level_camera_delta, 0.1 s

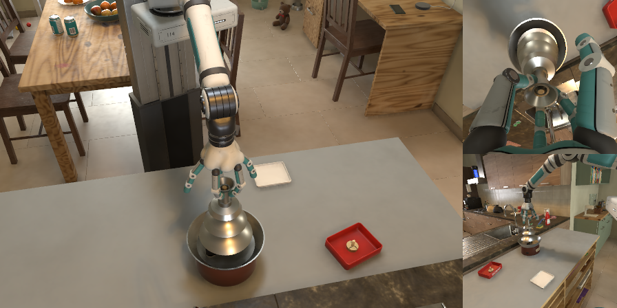R -22 776 731, 2 100 -9, 29 -9 -95, 28, tips 0 -20 144, 89 -29 145, 14 19 146, -13 18 146, -90 -29 145. Base. Camera 1096, 0 67 74, 100 0 0

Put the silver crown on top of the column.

R500502499505500501485t500531478i500500500m476473474r525474474l500500500 B500500500
